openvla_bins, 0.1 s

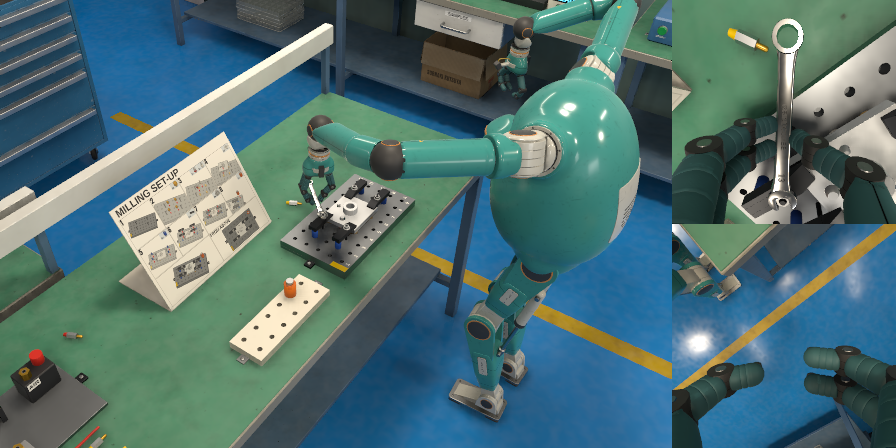R 587 -439 2262, -2 75 66, -35 -63 70, 30, tips 0 -24 130, 12 23 131, -12 23 130. L -57 -77 1941, -7 76 65, 97 -11 24, 8, tips 0 13 145, 12 -13 147, -12 -13 147. Base. Camera 1311, 1 -75 -66

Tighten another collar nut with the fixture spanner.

128 128 128 128 128 128 60 128 128 128 128 128 128 128 128 128 132 128 129 128 138 136 0 128 128 128 128 128 128 128 128 128 128 128 128
